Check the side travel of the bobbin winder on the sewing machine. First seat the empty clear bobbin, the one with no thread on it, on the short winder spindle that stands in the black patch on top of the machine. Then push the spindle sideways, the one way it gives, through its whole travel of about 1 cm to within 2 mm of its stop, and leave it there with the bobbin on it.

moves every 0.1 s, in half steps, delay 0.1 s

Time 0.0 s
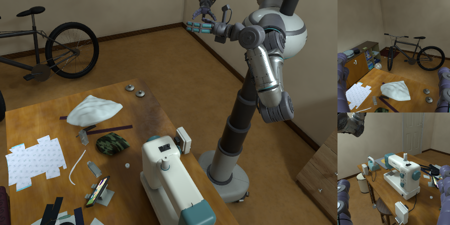C545 R542624523487507401401497513083t500450596i508549597m492549597e594594578 L520586428417507555556516581083t500550596i508451597m492451597e581626379

hold
R500502500 L500502500
R500506500e500506500 L500506500e500506500
R500512500e500514500 L500512500e500514500
R500520500e500522500 L500520500e498522499
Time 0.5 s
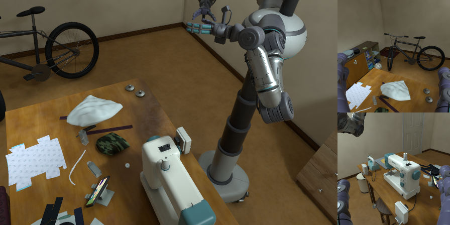C545 R542626523487507401401497513083t500450596i508549597m492549597e594596578 L520587429417507555556516581083t500550596i508451597m492451597e581627379

R500526500e500528500 L500526500e500528500
R500532500e500532500 L500532500e500532500
R500538500e500536500 L500538500e502538501
R500544500e498542499 L502544501e506544502
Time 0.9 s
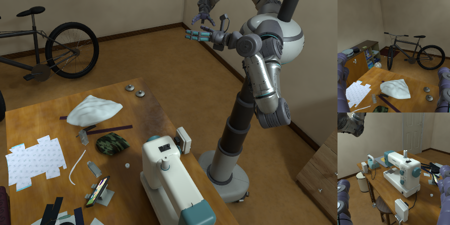C545 R541635523487507401401497513083t500450596i508549597m492549597e594603578 L520596429417507555556516581083t500550596i508451597m492451597e581634379

R500546500e498540499 L502546501e506544502
R502542501e500540500 L500544500e502542501
R502540501e500540500 L500540500e500540500
R500536500e500538500 L500536500e498536499
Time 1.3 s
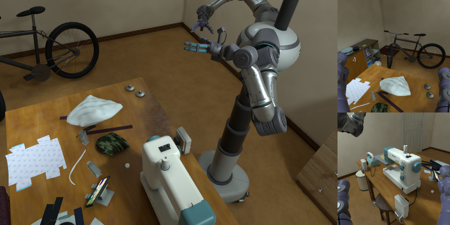C545 R542643523487507401401497513083t500450596i508549597m492549597e594612578 L520604429417507555556516581083t500550596i508451597m492451597e582644379

R500540500e500540500 L500538500e500540500
R500538500e500540500 L500538500e500538500
R500538500e500538500 L500538500e502540501
R500534500e500534500 L500534500e500536500
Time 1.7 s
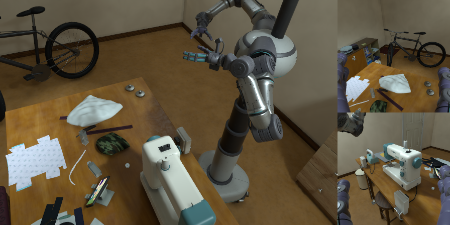C545 R542651523487507401401497513083t500450596i508549597m492549597e594621578 L520613429417507555556516581083t500550596i508451597m492451597e582652379

R500534500e500534500 L502534501e500534500
R500534500e500536500 L502536499e501536498
R500538500e500540500 L501540498e500540500
R501540498e500540500 L500540500e498540499
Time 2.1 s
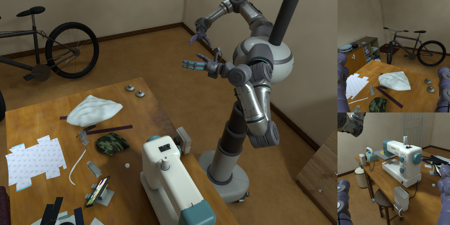C545 R542659523487507401401497513083t500450596i508549597m492549597e594629578 L520621428417507555556516581083t500550596i508451597m492451597e582660379

R500542500e500542500 L500542500e500542500
R502542501e502542501 L500540500e498542499
R502542501e500542500 L500542500e500542500
R500542500e500542500 L500542500e500542500
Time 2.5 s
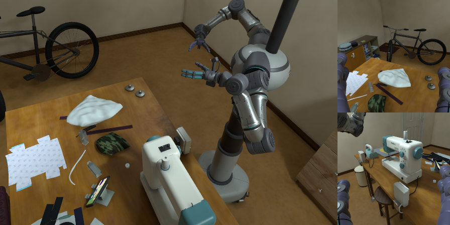C545 R542669523487507401401497513083t500450596i508549597m492549597e594638578 L520630428417507555556516581083t500550596i508451597m492451597e582669379

R500540500e500542500 L500540500e498540499
R500542500e500544500 L500542500e500542500
R500540500e500542500 L500542500e500542500
R500542500e500542500 L502542501e500542500
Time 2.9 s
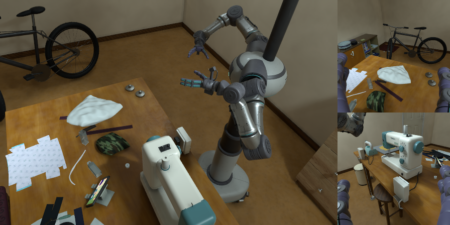C545 R542678523487507401401497513083t500450596i508549597m492549597e594647578 L520640428417507555556516581083t500550596i508451597m492451597e582679379

R500544500e500544500 L502544501e500544500
R500546500e500546500 L500544500e500546500
R500542500e500542500 L500540500e498542499
R500540500e500542500 L500540500e500542500
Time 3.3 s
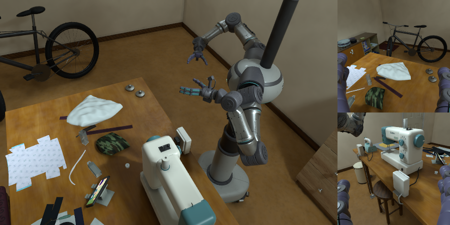C545 R541689523487507401401497513083t500450596i508549597m492549597e594657578 L520650428417507555556516581083t500550596i508451597m492451597e582688379

R500540500e500542500 L500542500e502542501
R500538500e500540500 L500540500e500540500
R502538501e500540500 L500538500e498540499
R502538501e500540500 L500538500e498538499
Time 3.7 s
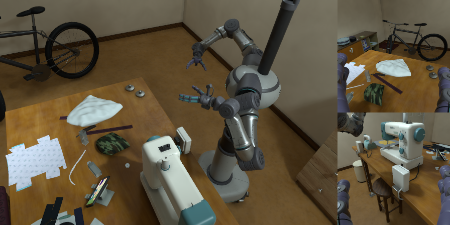C545 R542696523487507401401497513083t500450596i508549597m492549597e594666578 L520658428417507555556516581083t500550596i508451597m492451597e582697379

R500540500e500540500 L500540500e500540500
R500542500e498542499 L500542500e502542501
R500542500e500540500 L500540500e502542501
R500536500e500538500 L502536501e500536500
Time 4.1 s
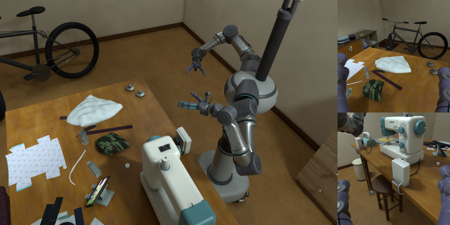C545 R542705523487507401401497513083t500450596i508549597m492549597e594675578 L520667428417507555556516581083t500550596i508451597m492451597e582706379

R500536500e500536500 L502536501e500536500
R501536498e500536500 L500536500e498538499
R500536500e500538500 L500538500e498538499
R500536500e502538501 L500536500e496538499
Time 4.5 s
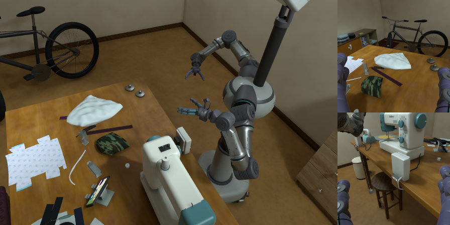C545 R542714523487507401401497513083t500450596i508549597m492549597e594683578 L520676429417507555556516581083t500550596i508451597m492451597e582714379

R500530500e504536501 L500530500e494534498
R500522500e504528501 L500522500e494526498
R500516500e502520501 L500516500e498518499
R502512501 L501510498e500510500
